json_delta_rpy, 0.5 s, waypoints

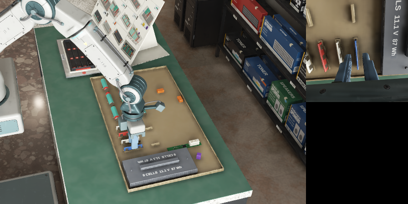R 507 -312 41, 1 0 -100, 0 -100 0, 20. Base. Camera 219 -1300 1105, 25 71 -65, 95 -30 4

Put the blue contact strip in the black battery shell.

{"arm": {"position": {"x": -0.6, "y": 0.5, "z": -13.2}, "rotation": {"roll": 0.2, "pitch": 0.4, "yaw": -0.8}}, "base": {"forward": -0.7, "left": 0.0, "turn_left": 0.0}}
